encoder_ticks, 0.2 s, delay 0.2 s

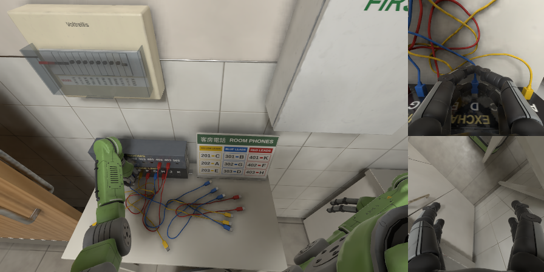R joints 66 -12 56 72 114 155 8, 243 -561 981, 0 0 -100, 77 64 0, 126, tips 18 -74 147, 18 74 147, -18 74 147, -18 -74 147. L joints 12 12 23 66 135 126 25, 540 298 888, 0 0 -100, 14 99 0, 0, tips 18 2 146, 18 -6 148, -18 -14 145, -18 10 146. Torso joints 810. Base. Camera 111 -9 1654, 66 -7 -75, -11 -99 0
2802,1909,2680,2869,3348,3811,2138,126,18,-74,147,18,74,147,-18,74,147,-18,-74,147,2189,2188,2313,2794,3588,3483,2330,0,18,2,146,18,-6,148,-18,-14,145,-18,10,146,810,0,0,2048

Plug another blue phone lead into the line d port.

2801,1911,2679,2868,3348,3811,2140,126,18,-74,147,18,74,147,-18,74,147,-18,-74,147,2183,2219,2299,2770,3596,3470,2345,0,18,-29,124,18,38,112,-18,28,118,-18,-30,116,810,0,0,2048
